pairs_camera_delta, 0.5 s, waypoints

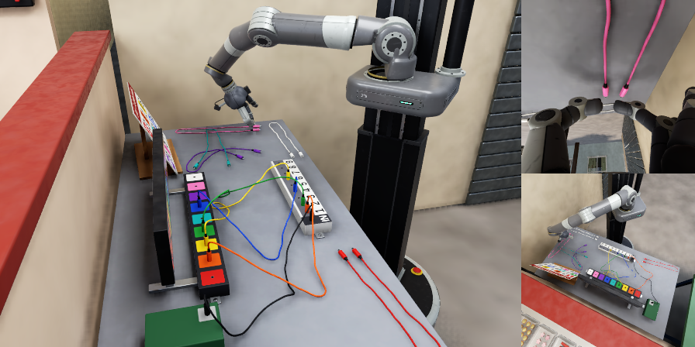R -35 -222 1841, 50 70 52, -8 -55 83, 16, tips 0 -21 158, 30 125 157, 0 18 160, -30 120 161. Base. Camera 1535, -1 -88 -48

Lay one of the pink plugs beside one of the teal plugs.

position x=+11 y=+31 z=+16 rotation rx=-0.3 ry=-1.6 rz=-0.2 grip=-1 thumb thumb_x=+0 thumb_y=+0 thumb_z=-1 index index_x=+0 index_y=+1 index_z=-1 middle middle_x=+0 middle_y=+0 middle_z=+0 ring ring_x=+0 ring_y=+2 ring_z=-2 | base forward=+0 left=+0 turn_left=+0.0
